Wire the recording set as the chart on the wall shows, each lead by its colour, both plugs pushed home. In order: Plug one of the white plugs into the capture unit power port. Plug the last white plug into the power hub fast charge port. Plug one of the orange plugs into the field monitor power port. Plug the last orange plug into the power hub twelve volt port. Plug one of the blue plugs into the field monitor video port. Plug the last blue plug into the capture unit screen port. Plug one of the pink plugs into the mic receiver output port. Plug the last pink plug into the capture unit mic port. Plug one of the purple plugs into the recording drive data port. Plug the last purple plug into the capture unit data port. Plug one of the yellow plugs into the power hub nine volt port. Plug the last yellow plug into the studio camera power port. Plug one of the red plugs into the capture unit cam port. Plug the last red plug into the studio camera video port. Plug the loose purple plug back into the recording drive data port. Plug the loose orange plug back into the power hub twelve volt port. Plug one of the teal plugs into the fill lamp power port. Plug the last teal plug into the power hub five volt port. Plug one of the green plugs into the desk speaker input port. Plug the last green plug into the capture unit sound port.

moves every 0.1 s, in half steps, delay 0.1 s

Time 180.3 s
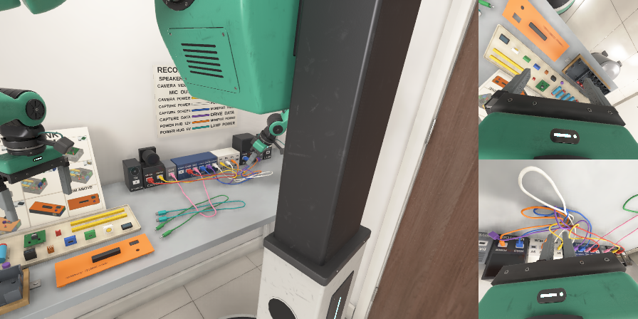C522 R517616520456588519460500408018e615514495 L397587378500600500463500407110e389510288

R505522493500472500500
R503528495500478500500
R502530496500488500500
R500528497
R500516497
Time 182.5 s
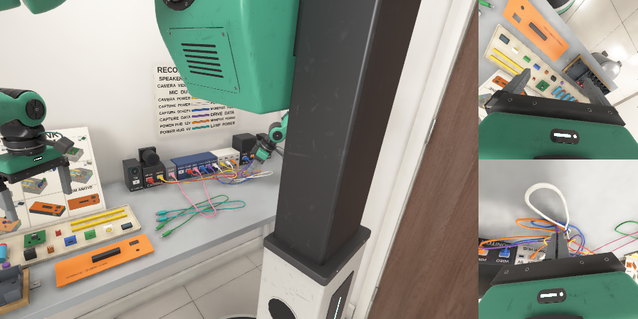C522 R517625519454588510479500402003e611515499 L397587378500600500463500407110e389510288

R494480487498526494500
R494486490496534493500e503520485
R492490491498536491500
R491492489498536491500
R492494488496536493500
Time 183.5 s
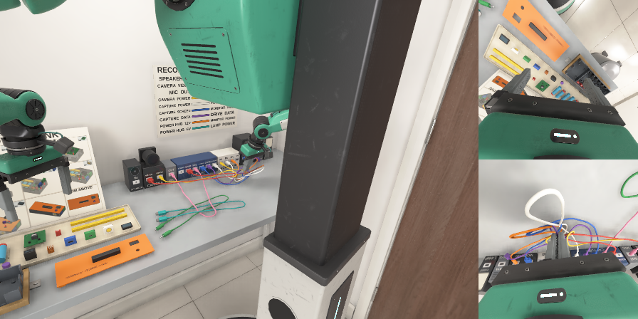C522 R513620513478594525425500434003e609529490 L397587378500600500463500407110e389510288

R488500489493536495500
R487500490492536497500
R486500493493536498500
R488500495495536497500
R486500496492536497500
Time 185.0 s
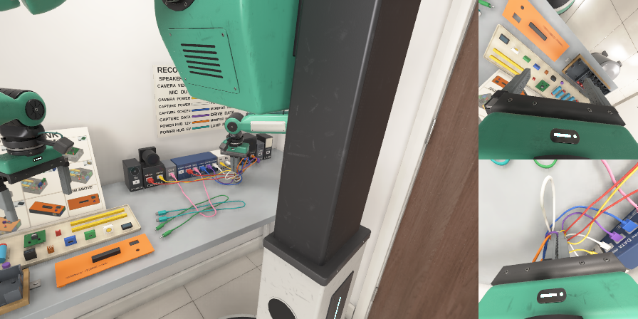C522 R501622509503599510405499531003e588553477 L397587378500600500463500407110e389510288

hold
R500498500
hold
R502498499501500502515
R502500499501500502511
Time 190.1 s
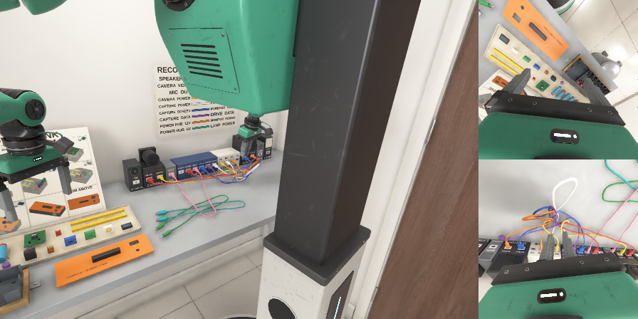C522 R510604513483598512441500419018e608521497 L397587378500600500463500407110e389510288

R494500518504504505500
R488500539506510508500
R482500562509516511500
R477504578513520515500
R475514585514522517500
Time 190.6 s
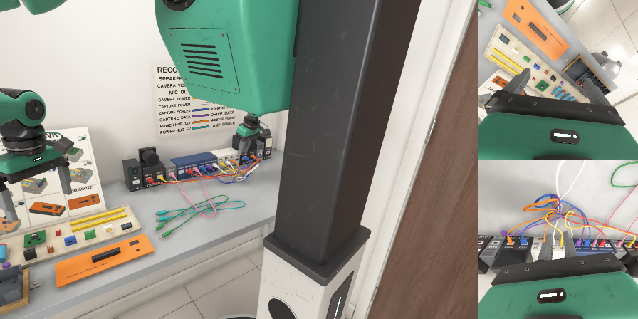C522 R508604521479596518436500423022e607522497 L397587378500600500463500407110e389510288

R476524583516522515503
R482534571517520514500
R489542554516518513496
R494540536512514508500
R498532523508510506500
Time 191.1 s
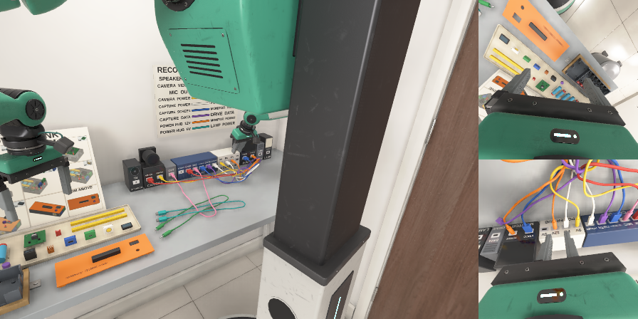C522 R501612542471589535422499437020e601532494 L397587378500600500463500407110e389510288

R501518510505506503500
hold
hold
hold
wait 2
R495520504
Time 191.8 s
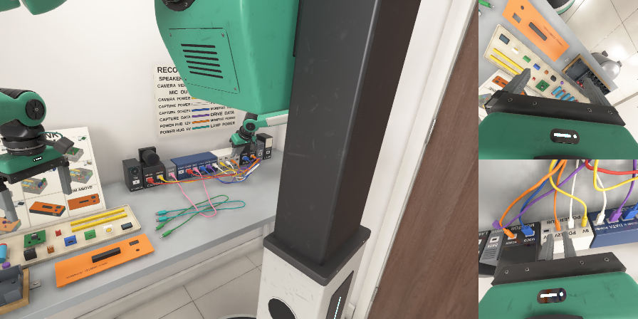C522 R501617545470587540419500441019e599536491 L397587378500600500463500407110e389510288

R491540511
R494544508
R500536503
R502520499
hold
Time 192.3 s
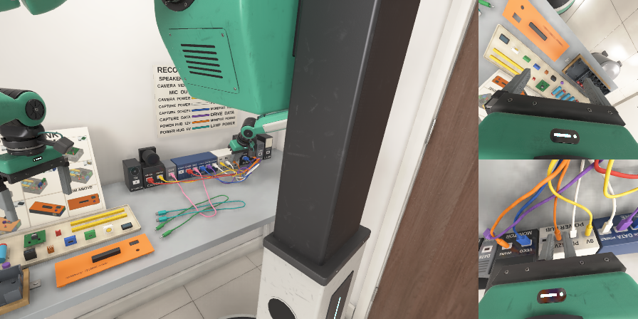C522 R499626547470587540419500441019e594541489 L397587378500600500463500407110e389510288

hold
R502500499501500502481
hold
R502498499500500500500
hold
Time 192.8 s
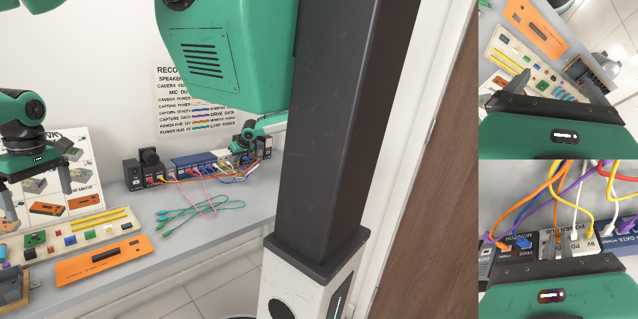C522 R500626547470586541419500441011e594541489 L397587378500600500463500407110e389510288

hold
R506498492
R511498485e508494501
R518498474
R522498468
R519494470
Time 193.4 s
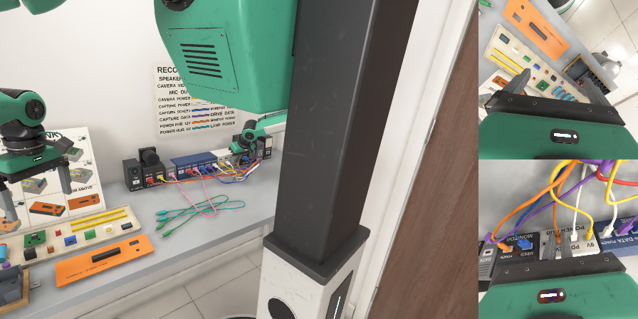C522 R501626545470586541419500441011e596540489 L396587378500600500463500407110e389509287

R511490482
R505494490
hold
hold
hold
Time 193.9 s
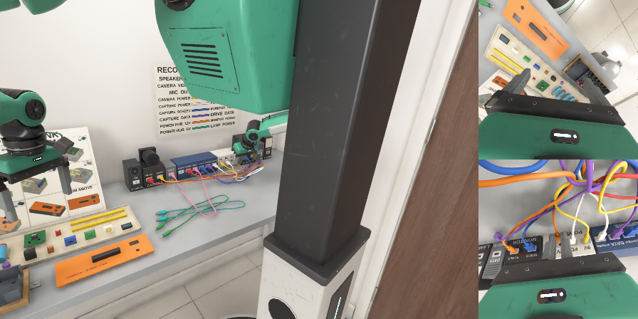C522 R504625541470586541419500441011e599539487 L397587378500600500463500407110e389510288

hold
hold
hold
hold
R511486507500506500500
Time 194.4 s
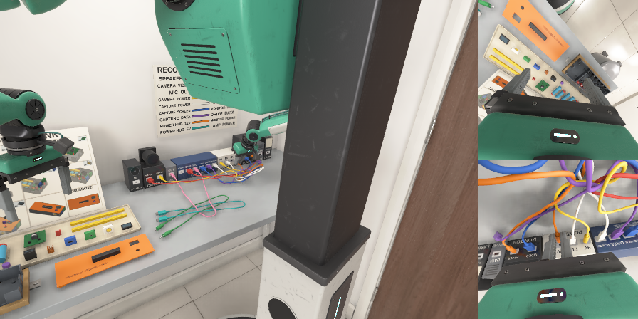C522 R504625541470586541419500441011e599539487 L397587378500600500463500407110e389510288

R521474516500514500500
R534474524500518500500
R543480532500520500500
R549490532500520500500
R551494532500520500500
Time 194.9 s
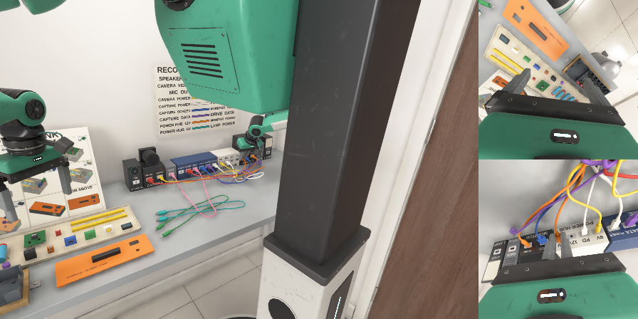C522 R510621546475586544413500451011e603537488 L397587378500600500463500407110e389510288

R551496532500522500500
R549498529500520500500
R542498527502518499500e508490503
R535496523502514499500e504492505
R520496512500508500500
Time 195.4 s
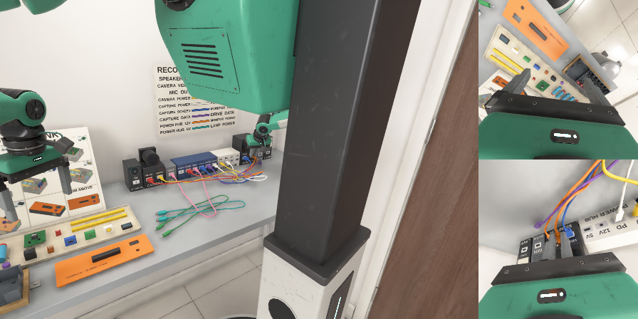C522 R523620555484587548405500469011e606534487 L397587378500600500463500407110e389510288

hold
hold
hold
hold
R518500511500508500500
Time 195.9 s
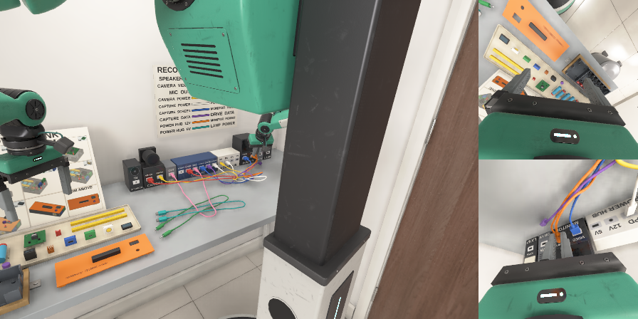C522 R526620557486587548404500472011e607533487 L397587378500600500463500407110e389510288

R534500524500516500500
R544500530500520500500
R546500532500522500500
R546502532500522500500
R546500532502522499500
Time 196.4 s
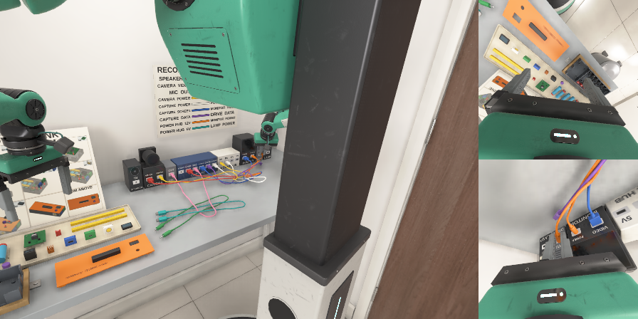C522 R535621564494587549401499488011e607533487 L397587378500600500463500407110e389510288

R544500530502520499500
R536500527503518500500
R521498516
R508498503500504500500
hold
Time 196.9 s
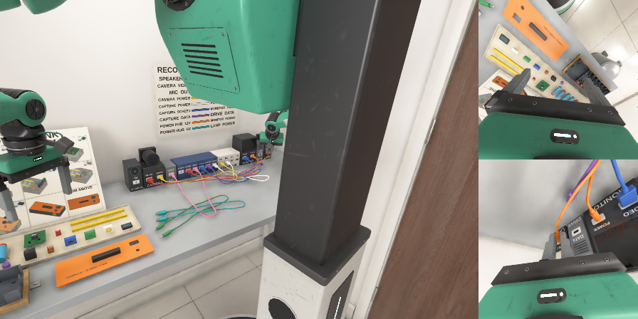C522 R544621571501586550400499503011e607534487 L397587378500600500463500407110e389510288

hold
hold
R519498510500506500500
R539500522500512500500e502492509
R549500527500514500500
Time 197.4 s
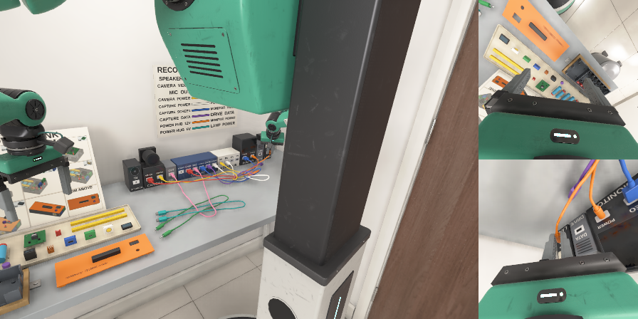C522 R547621573503587550400499507011e607534487 L397587378500600500463500407110e389510288

R552500527500516500500
R552500527502518499500
R550500525502518499500
R548500525500516500500
R542498522500514500500
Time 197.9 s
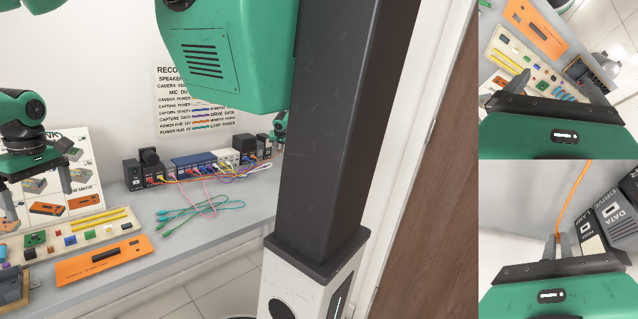C522 R560622580511587549403499523011e607532488 L397587378500600500463500407110e389510288

R526498512
hold
hold
hold
hold
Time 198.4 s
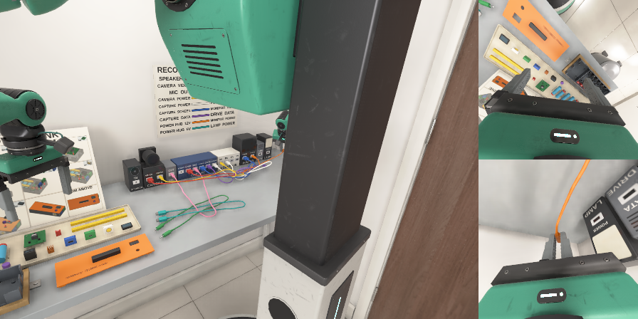C522 R565622583513587548404499527011e607532489 L397587378500600500463500407110e389510288

R511500504500510500500
R522500510500518500500
R526498512502520499500
R528498511502522499500
R526500512500522500500
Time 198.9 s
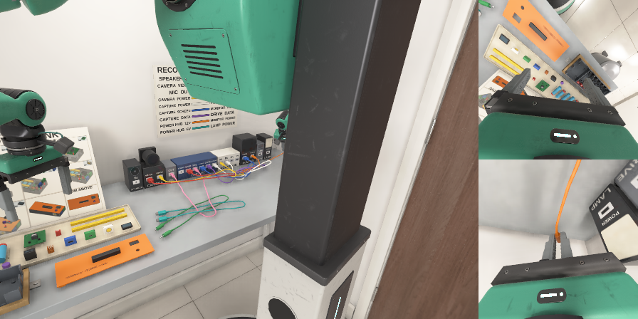C522 R569622585519587546408500539011e605534489 L397587378500600500463500407110e389510288

R525500510500520500500
R515498505
R507498502502504499500
hold
R502498499
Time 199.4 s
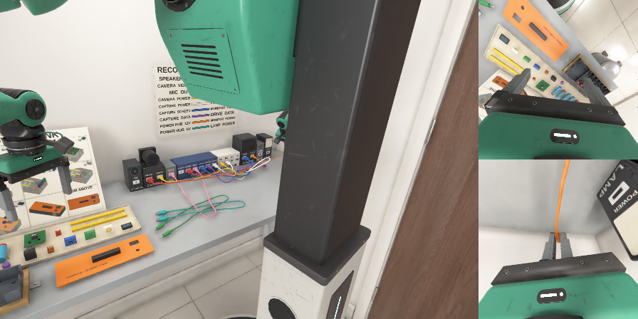C522 R573623587525587543413500550011e602535490 L397587378500600500463500407110e389510288

R502498496
R503504482500502500500
R503512463500504500500
R504520444500508500500e520502477
R507524434500510500500
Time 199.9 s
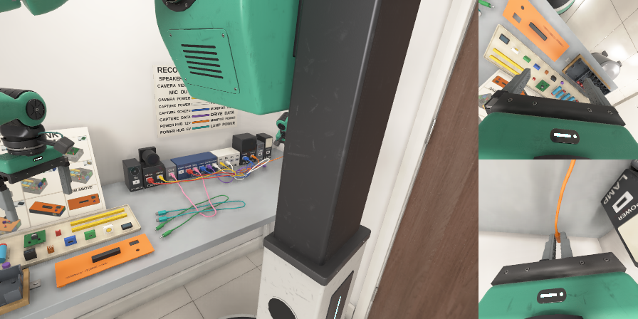C522 R573625582526587543415500552011e604536488 L397587378500600500463500407110e389510288

R506530442500508500500
R504536455500508500500
R502532475500506500500
R499526490500504500515
R500514497500502500512
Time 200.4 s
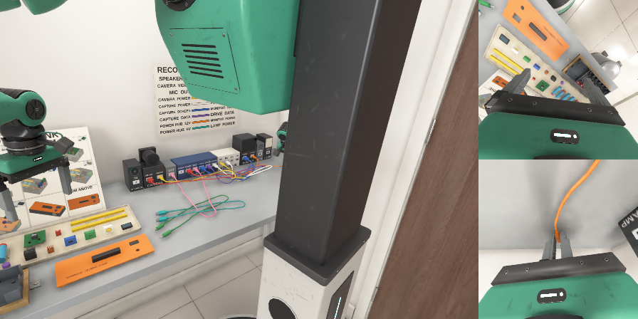C522 R574634570529587541419500558011e606539482 L397587378500600500463500407110e389510288

hold
hold
hold
hold
hold
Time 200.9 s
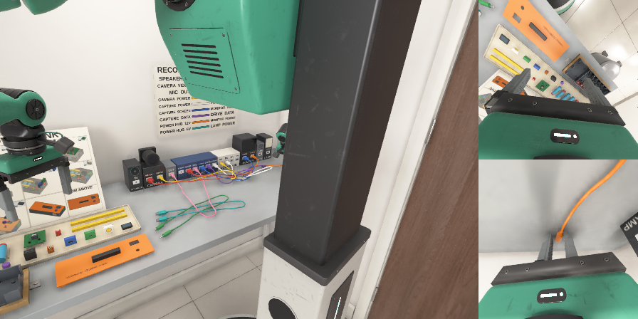C522 R574635570529587541419500559023e605540481 L397587378500600500463500407110e389510288

R499476498501500502496
R499452498501498502500
R495436497500492500500
R485432495500484500500
R466442487500474500500e533456511
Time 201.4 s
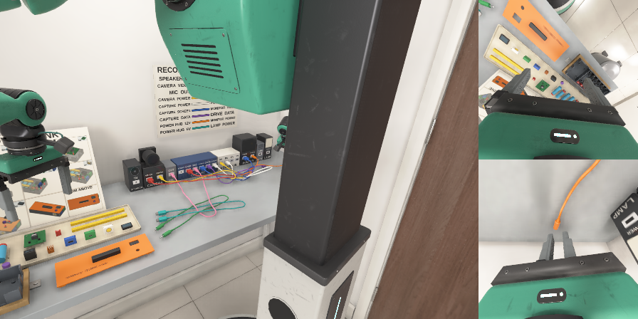C522 R573624570527587542416499555019e610536482 L397587378500600500463500407110e389510288

R451456479502468499500
R440472475502466499500
R434486472500466500500
R433490473500464500500
R431492472502464499500
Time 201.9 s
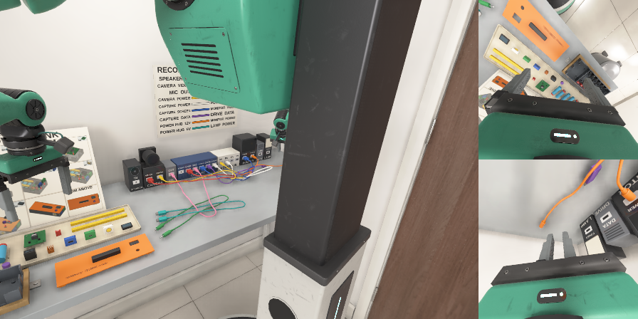C522 R558616564513586549404500527019e616528483 L397587378500600500463500407110e389510288

R433494473503464500500
R431496472501464502500
R431496472501466502500e491502511
R431500472501466502500
R431502475501464502500
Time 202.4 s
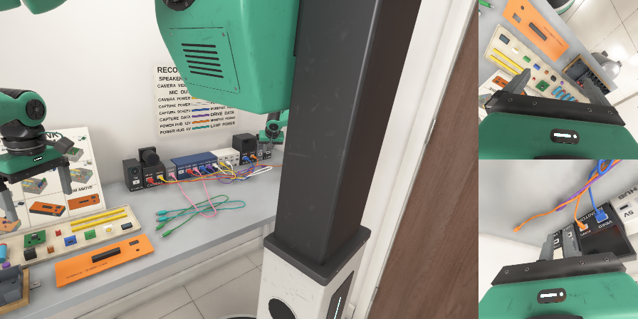C522 R539615556496585553400500493019e614528485 L397587378500600500463500407110e389510288

R433504473501464502500
R433506473501466502500
R433506473501466502500
R433506473501464502500
R434506475501466502500
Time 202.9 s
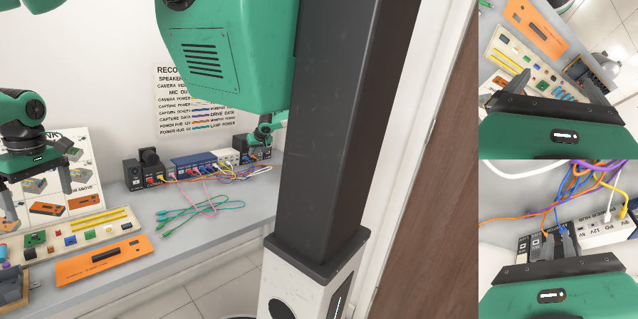C522 R520617549478584549408499460019e610531486 L397587378500600500463500407110e389510288

R441506477501468502500
R451504479501474502500
R471502488500486500500
hold
R502498499
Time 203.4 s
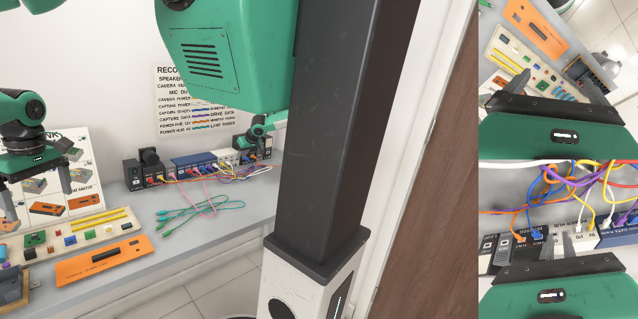C522 R507618544468584544419500441019e604534489 L397587378500600500463500407110e389510288

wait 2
R502498499
R502498496500508500503
R503498492500522500500e491520487
R504498486500532500495e486530478
R504498486500536500500
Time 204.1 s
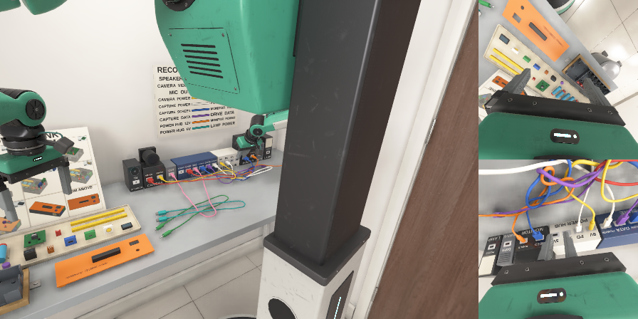C522 R507618544471584546415500448022e604536488 L397587378500600500463500407110e389510288

R504500486499538498500
R504500486499538498500
R504498486500536500500
R505498488500536500500
R504500486499538498500
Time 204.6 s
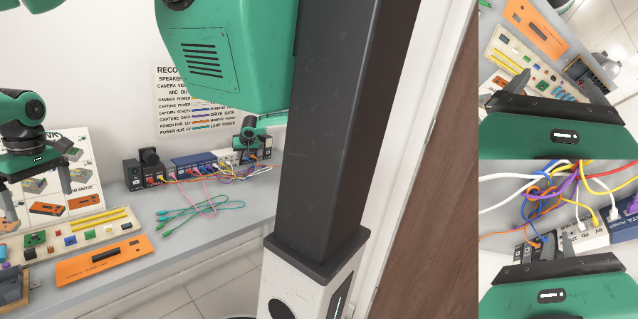C522 R508618540489584552402499480017e598546480 L397587378500600500463500407110e389510288

R504500486499536498500
R504498486500536500500e470526483
R504498486500536500500
R505500485500536500500
R505500485500538500500
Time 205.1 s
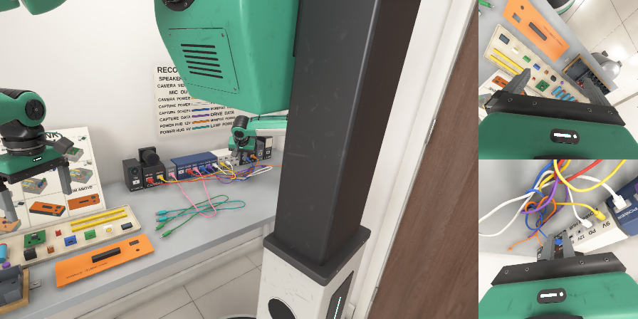C522 R509618537508585552401499515017e590554474 L397587378500600500463500407110e389510288

R505498485499538498500
R505498485497536500500
R505500485498536501500
R505500485500536500500
R505500485500536500500e464514489
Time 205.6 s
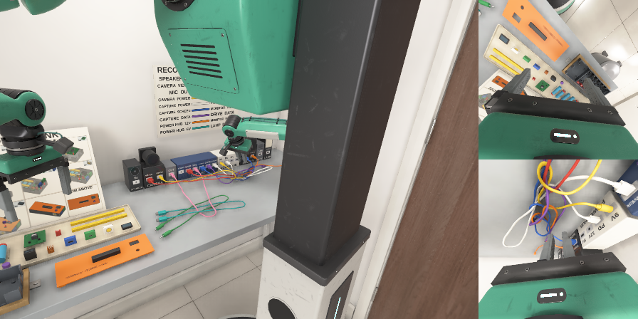C522 R510619533525586545413500549017e581560467 L397587378500600500463500407110e389510288

R503498485500536500500e464512491
R503498485500536500500
R505500485498538501500
R504500483498536501500
R504498483500536500500
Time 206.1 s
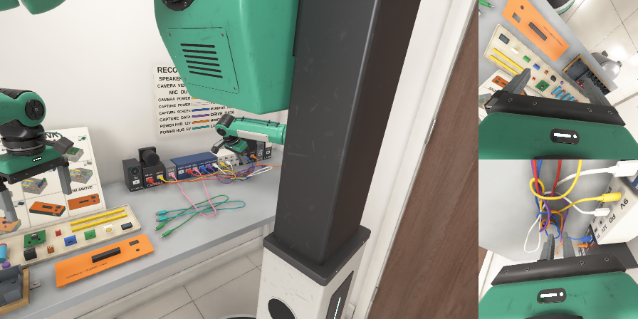C522 R511619528538586533435500576017e571564463 L397587378500600500463500407110e389510288

R504498483500536500500
R505500485500536500500
R504500489500528500500
hold
R503498497500502500500
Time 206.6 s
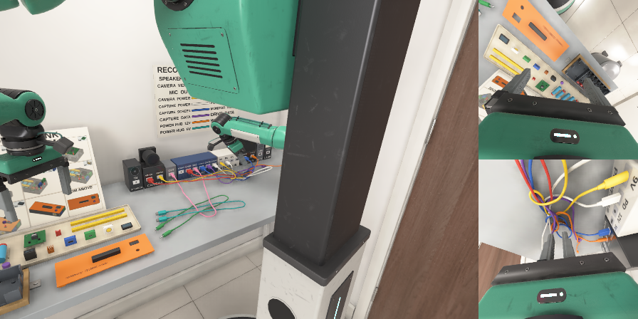C522 R512619524546587519463500593017e562567459 L397587378500600500463500407110e389510288

hold
hold
hold
hold
R503500503
hold
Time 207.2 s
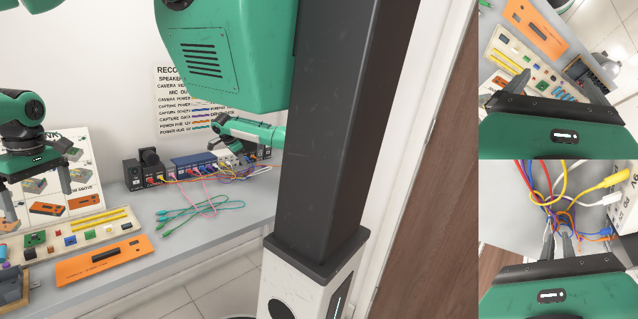C522 R512619524546587518464500593017e562567459 L397587378500600500463500407110e389510288

R503500500
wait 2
R494518492501492502500e504500502
R486536486501484502500
R491540489500482500500
R496532495500484500500
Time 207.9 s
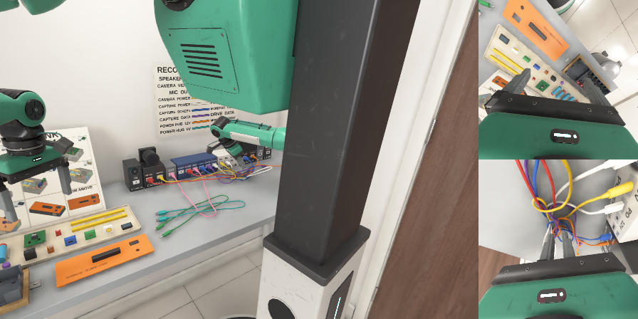C522 R510623523545587521458499591017e563567459 L397587378500600500463500407110e389510288

R499520498500490500500
hold
hold
R503498500498500501484
hold
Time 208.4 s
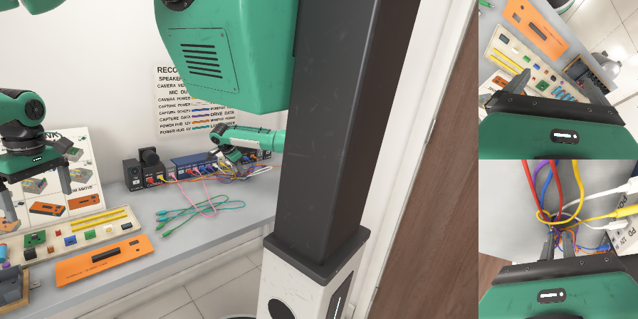C522 R509628522543587525451499587017e563567458 L397587378500600500463500407110e389510288

hold
hold
hold
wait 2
R501488504501484502500
R499478508501468502500
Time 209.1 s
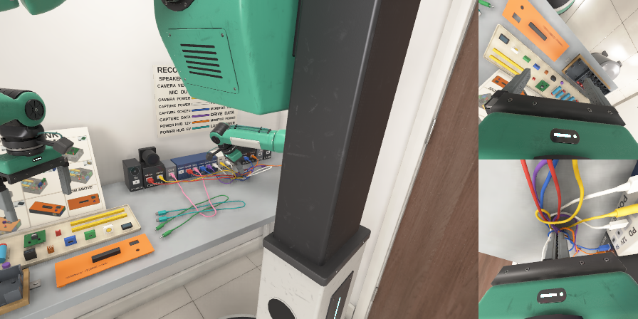C522 R510628522543587524451500587002e564567458 L397587378500600500463500407110e389510288

R499476508500462500500
R498476510500462500500
R495476512500462500500e536484524
R493478514500462500500e535482528
R493480514500462500500
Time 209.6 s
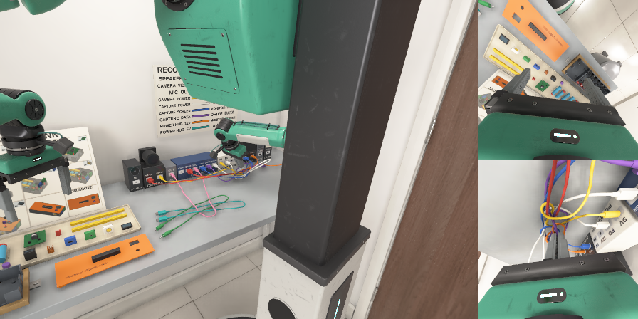C522 R508622525532587538425499566002e574564462 L397587378500600500463500407110e389510288

R492482515500462500500
R487484516500464500500
R485486516498464501500
R482488516498462501500
R479490513501462502500
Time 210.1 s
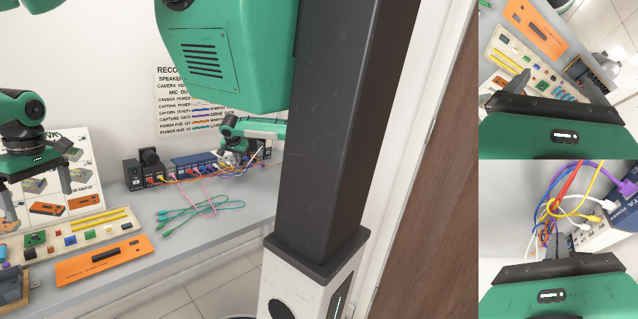C522 R505617529517587547406500535002e581560469 L397587378500600500463500407110e389510288

R478490508501462502500e519478528
R477492507500462500500
R475492505500462500500
R476494502498464501500
R486496502500478503500
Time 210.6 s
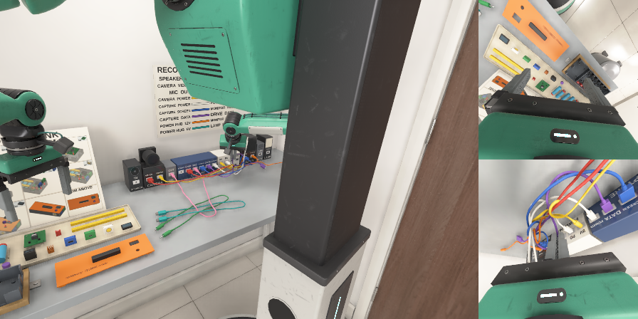C522 R498615532500587550400500499002e586554476 L397587378500600500463500407110e389510288

hold
R502498499500498500500
hold
hold
R493492495500484500500
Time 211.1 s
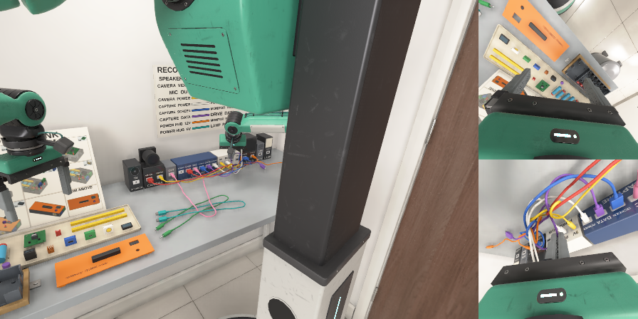C522 R496615532494587550401499489002e588553477 L397587378500600500463500407110e389510288

R484486493500468500500
R482484491500462500500
R481484490500460500500
R480486488500460503500
R481488487498462501500e515470530
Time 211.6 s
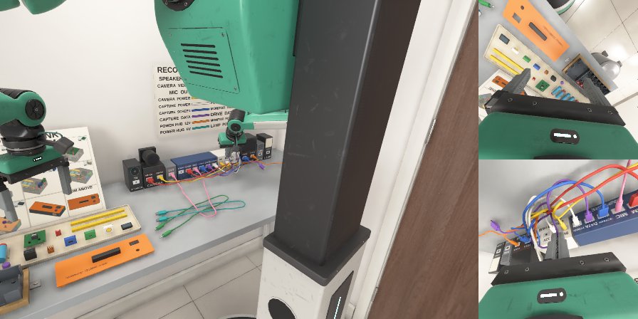C522 R492612530481587547407500463002e591548482 L397587378500600500463500407110e389510288

R481488484500462500500e513470531
R482490482500460500500
R485494479500460500500
R486494480498462501500
R485496479498462501500
